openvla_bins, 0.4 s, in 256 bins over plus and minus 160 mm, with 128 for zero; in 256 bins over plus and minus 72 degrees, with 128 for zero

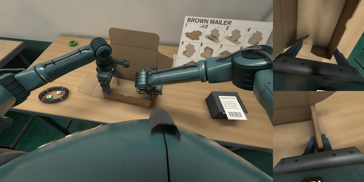R 89 10 652, 31 23 92, 95 4 -32, 26. L -122 -36 618, 2 55 84, -22 82 -53, 103. Base. Head 9 54. Camera 555, 0 -59 -81

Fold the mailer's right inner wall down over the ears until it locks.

124 128 127 127 117 137 36 128 128 128 128 128 128 235 128 128 128 128 128
